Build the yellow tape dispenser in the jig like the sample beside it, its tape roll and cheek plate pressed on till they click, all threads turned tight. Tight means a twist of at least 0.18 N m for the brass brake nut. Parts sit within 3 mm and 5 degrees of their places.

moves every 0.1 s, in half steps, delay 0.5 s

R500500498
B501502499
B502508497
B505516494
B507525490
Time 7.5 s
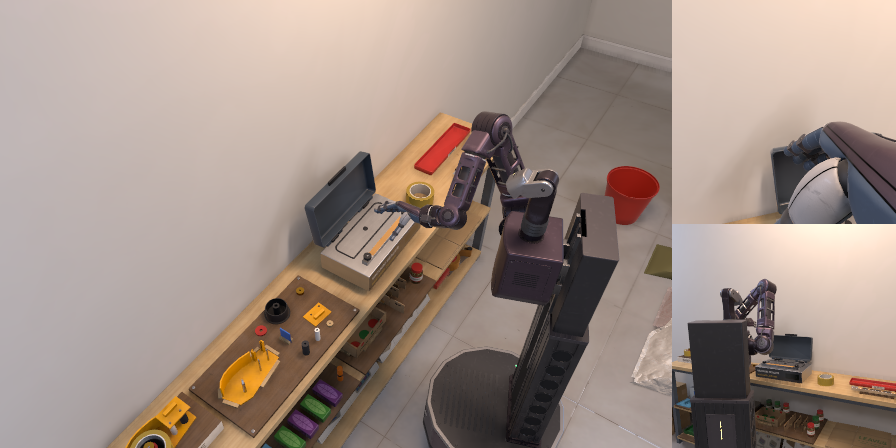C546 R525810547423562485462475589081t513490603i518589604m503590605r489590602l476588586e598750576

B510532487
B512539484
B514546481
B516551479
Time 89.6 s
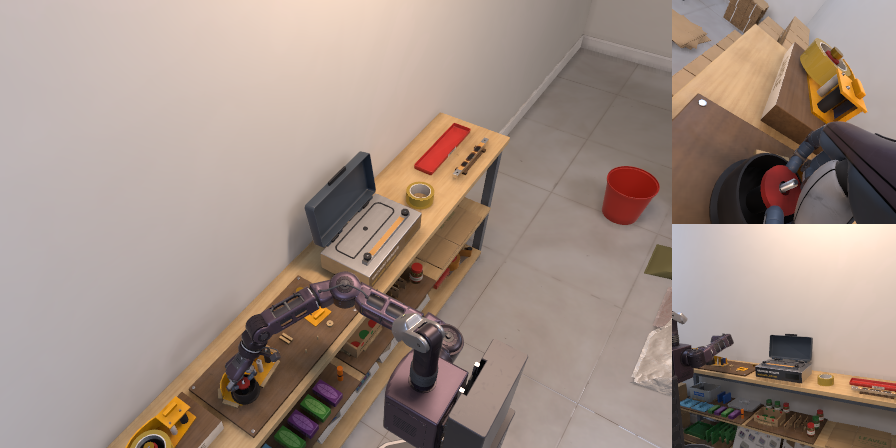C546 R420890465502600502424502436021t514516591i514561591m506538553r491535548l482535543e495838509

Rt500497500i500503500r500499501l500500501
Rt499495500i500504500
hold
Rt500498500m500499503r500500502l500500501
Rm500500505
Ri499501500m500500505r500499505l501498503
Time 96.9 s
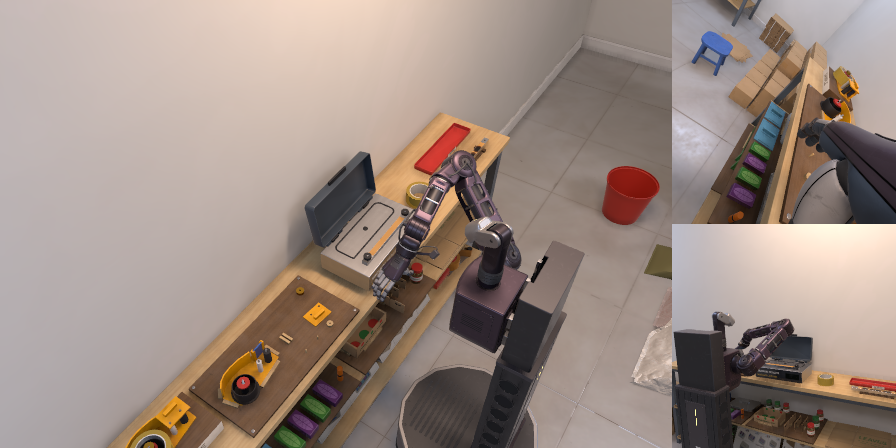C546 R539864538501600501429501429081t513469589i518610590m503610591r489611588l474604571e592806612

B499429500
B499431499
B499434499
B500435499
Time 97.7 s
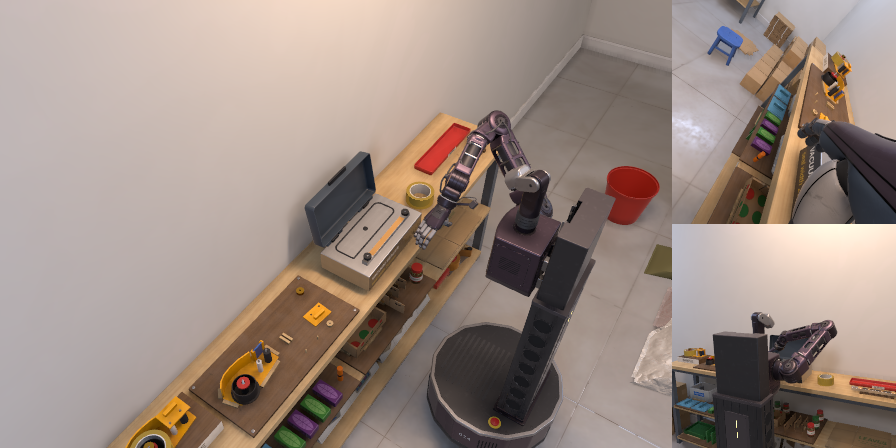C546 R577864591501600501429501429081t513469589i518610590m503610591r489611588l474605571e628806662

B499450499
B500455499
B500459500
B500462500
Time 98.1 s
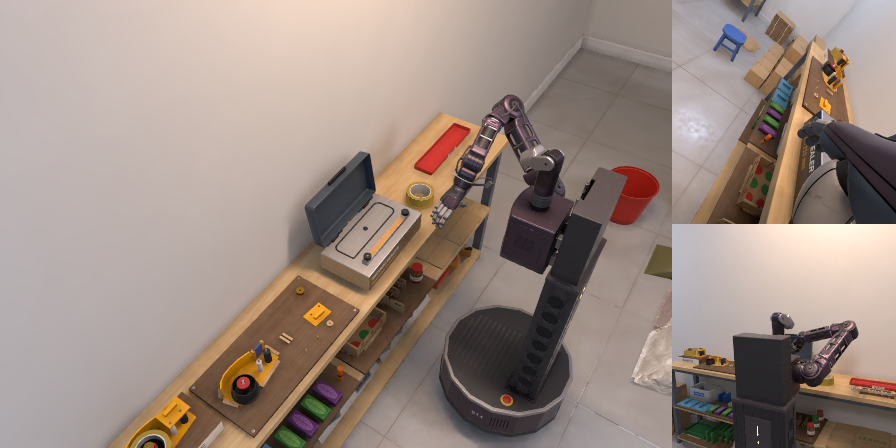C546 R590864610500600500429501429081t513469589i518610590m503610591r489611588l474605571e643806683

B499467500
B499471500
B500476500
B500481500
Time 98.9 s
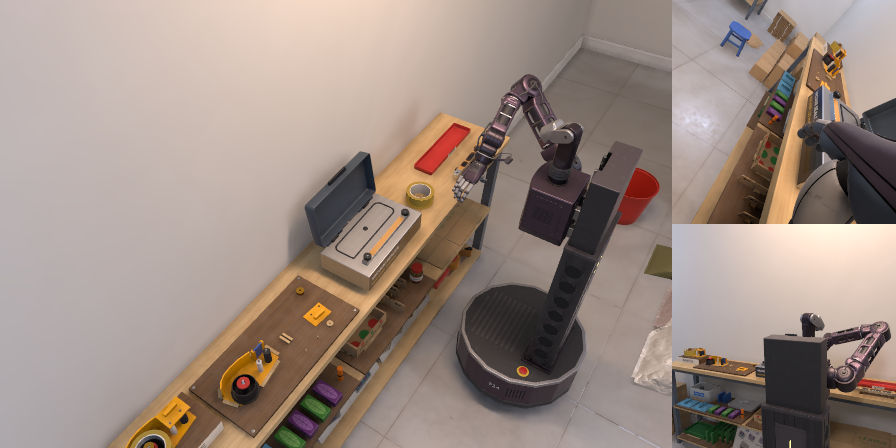C546 R612864639500600501429501430081t513469589i518610590m503610591r489611588l474605570e662806710

hold
R478504511500506500500t500502501i500499500r500497503l501499502
R454508528500512500500t500503502i500498501m500499500
R426512543500518500500t500502502i500497502m500497502
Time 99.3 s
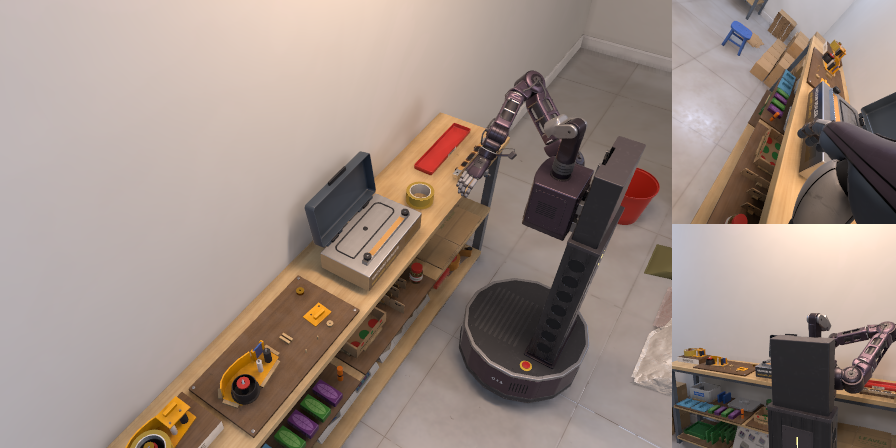C546 R614864643501600501429501430081t513469589i518610590m503610591r489611588l474605570e665806714

R407516551500520500500t500501501i500500501m500499501e472522500
R398518554500522500500t500503503i500499502m500499501
R398516556502524502500t500500501m500499501
R400516556502524502500t500501501
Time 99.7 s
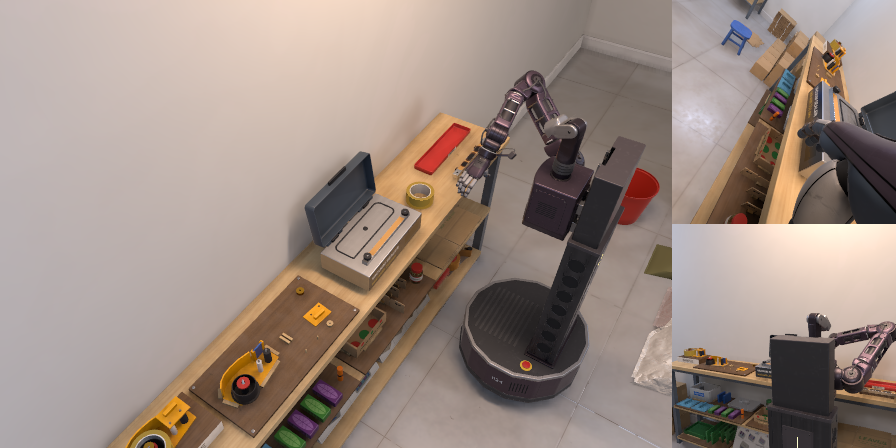C546 R611865644501600501427501432081t513469590i518609590m503610591r489610589l475604571e664808714

R400518558502524502500t500499499e458524484
R405526552500524502500e456524482
R416536546500522502500
R444552529502514502500
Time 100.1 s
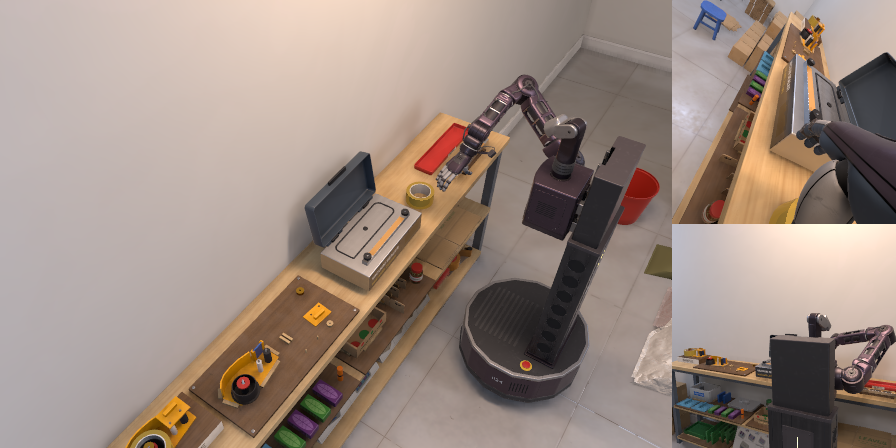C546 R590868656501600500417501444081t513472593i517608592m503608592r489608591l475603572e657813714

R474564513
R494560501
R500544498
R501524496
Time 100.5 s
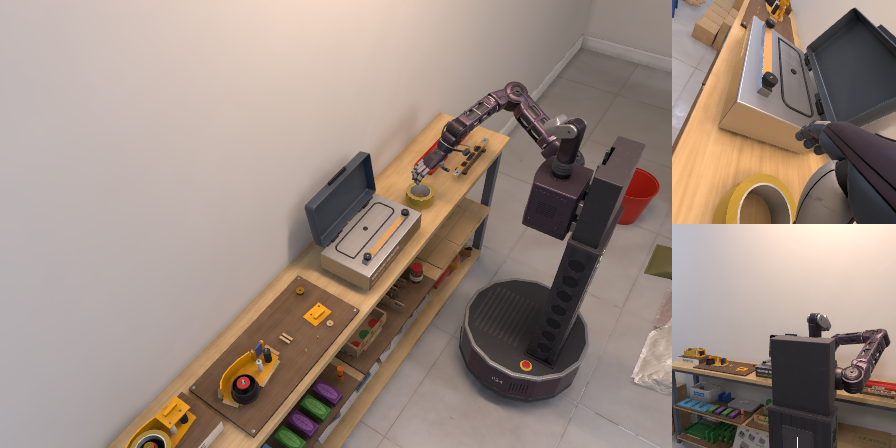C546 R570874667501600500409501459081t513472592i517607593m503608593r489608591l475603572e648819711

hold
R501500496
hold
hold
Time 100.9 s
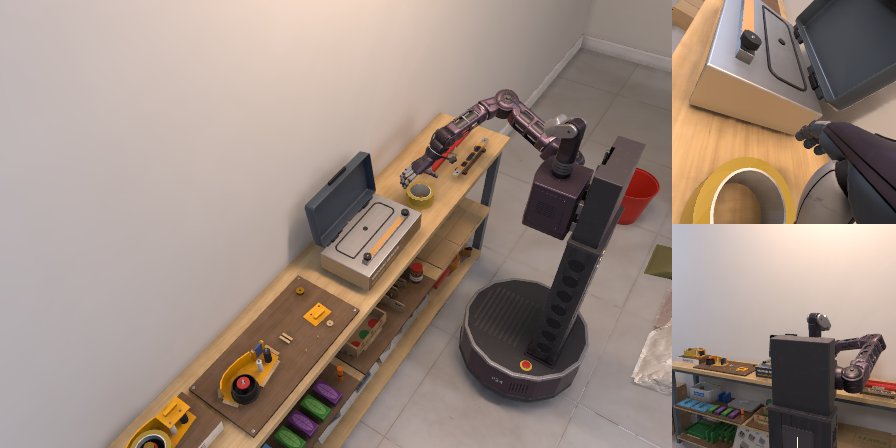C546 R567884669500600500408500461081t513472592i517607593m503608593r489608591l475603572e644825711

hold
hold
R502498500
hold
hold
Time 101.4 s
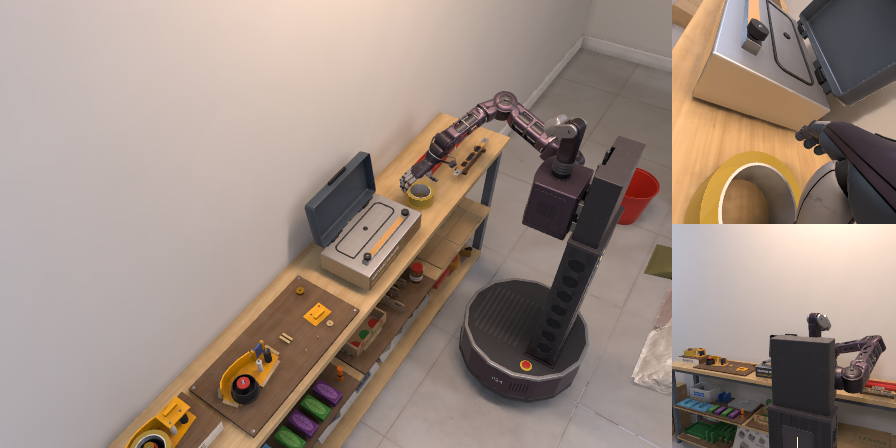C546 R567886669500600500408500461081t513472592i517607593m503608593r489608591l475603572e644826711

hold
R502504496
R502510496e498500498
R505518495e498500498
R507524495498500500500e498504500
R505526495
R504526497
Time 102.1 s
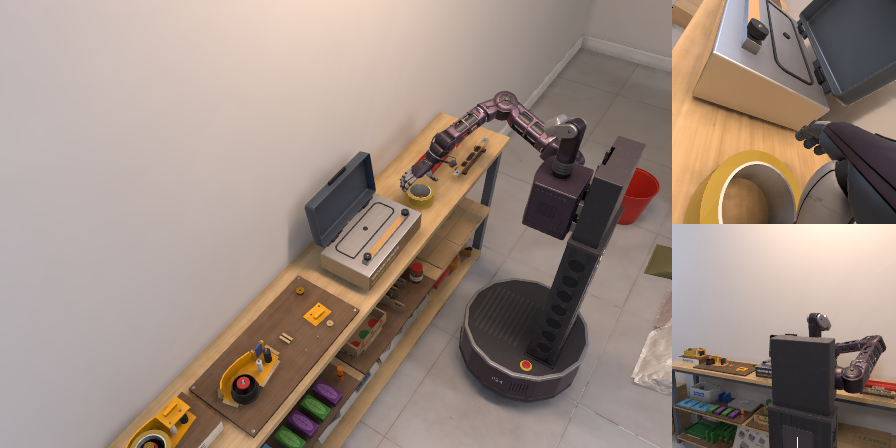C546 R567887669500600500408500461081t513472592i517607593m503608593r489608591l475603572e644826711

R502524496
R500518498
R500512498
R500506498
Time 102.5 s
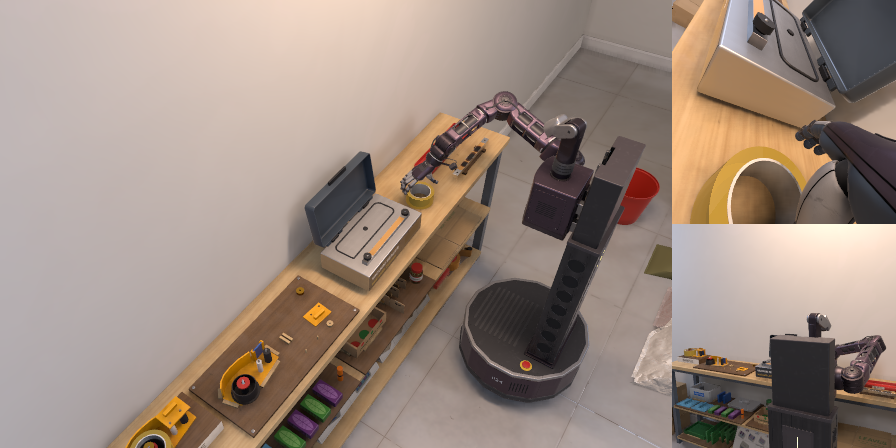C546 R568890669500600500408500461081t513472592i517607593m503608593r489608591l475603572e644827711

R500504498
hold
hold
hold
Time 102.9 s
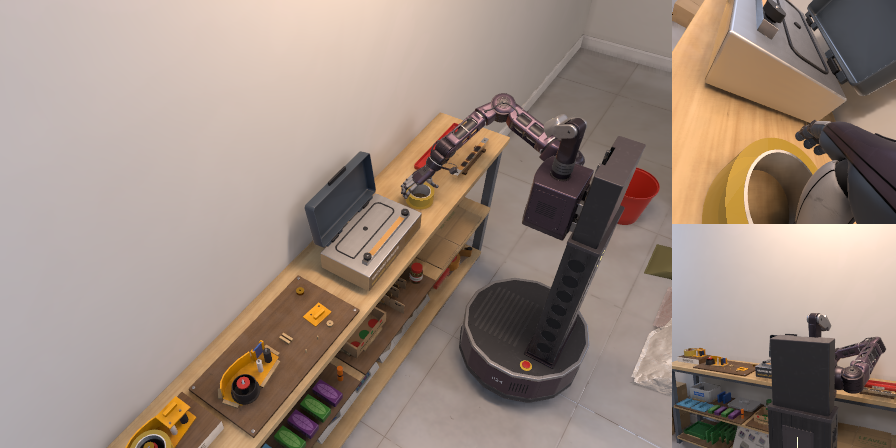C546 R568895669500600499408500461081t513472592i517607593m503608593r489608591l475603572e643829711

Rt500505504i500493505m500496504r500494504l501497504
hold
Rt500503503i500493505m500495504r500494504l501497504
Rt500498498i500494504m500494504r500495504l501496504
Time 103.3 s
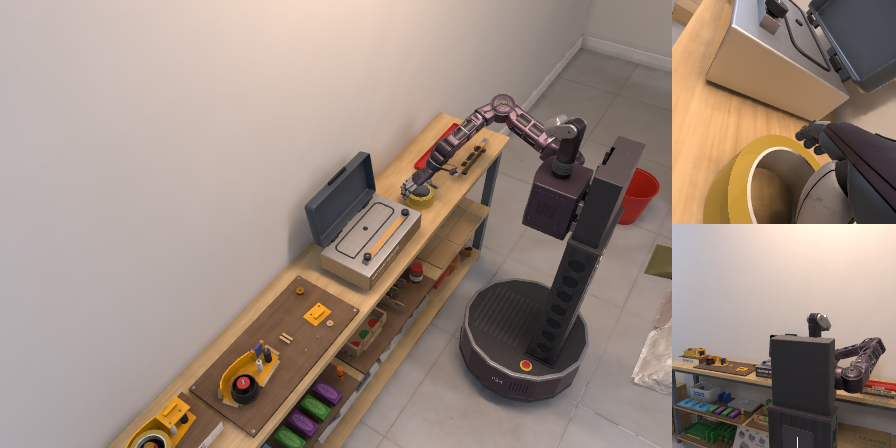C546 R568896669500600499408500461081t513472592i517607593m503607593r489608591l475603572e643829711

Ri500494504m500494504r500495503l501495504
Ri500499500m500495503r500495503l500495504
Rm500495503r500494503l500495504
Rm500495503l500491506
Rm500495503r500496503
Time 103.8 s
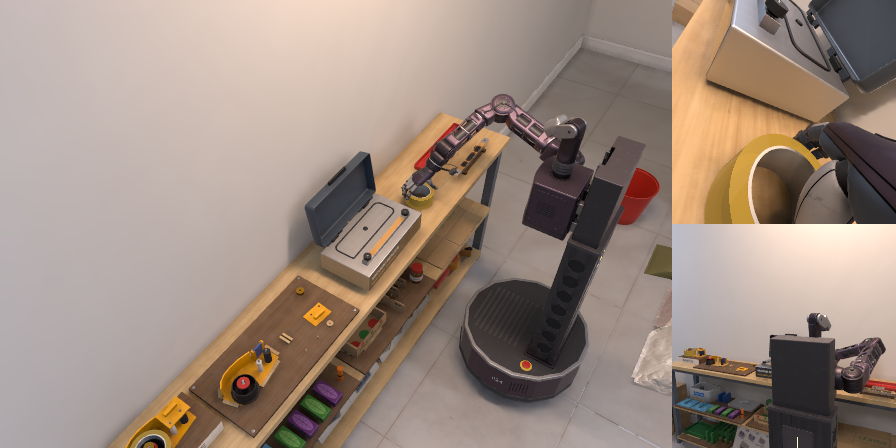C546 R568896669500600499408500461081t513473593i517600598m504601599r490601596l476598578e643829711

Rt500504503i500498501m500499500l499501499
Rt500514508i500492504m500497500r500499501
Rt500518510i500489504m500496500
R500498498t499511505i500494502r500498500
